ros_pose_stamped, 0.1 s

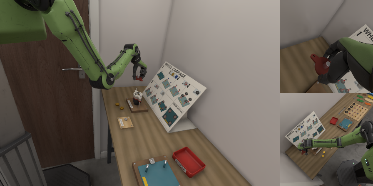R 578 -285 156, -1 -1 -100, 92 -38 -1, 51, tips 15 12 124, 24 77 126, 6 77 125, -10 42 56. Base. Camera -287 -607 533, 83 28 -47, 38 -92 12
pose: {position: {x: 0.5784, y: -0.2851, z: 0.1563}, orientation: {x: 0.832, y: 0.555, z: -0.008, w: 0.002}}
gripper: {position: 0.0508}
thumb: {thumb_x: 0.0154, thumb_y: 0.0116, thumb_z: 0.1244}
index: {index_x: 0.0242, index_y: 0.0774, index_z: 0.1256}
middle: {middle_x: 0.0060, middle_y: 0.0774, middle_z: 0.1250}
ring: {ring_x: -0.0102, ring_y: 0.0424, ring_z: 0.0555}
base: {forward: 0.0000, left: 0.0000, turn_left: 0.000}

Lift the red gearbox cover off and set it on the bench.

pose: {position: {x: 0.6232, y: -0.2623, z: 0.1551}, orientation: {x: 0.807, y: 0.591, z: -0.004, w: 0.001}}
gripper: {position: 0.0361}
thumb: {thumb_x: 0.0165, thumb_y: 0.0321, thumb_z: 0.1214}
index: {index_x: 0.0229, index_y: 0.0664, index_z: 0.1241}
middle: {middle_x: 0.0060, middle_y: 0.0665, middle_z: 0.1220}
ring: {ring_x: -0.0101, ring_y: 0.0425, ring_z: 0.0555}
base: {forward: 0.0000, left: 0.0000, turn_left: -0.001}
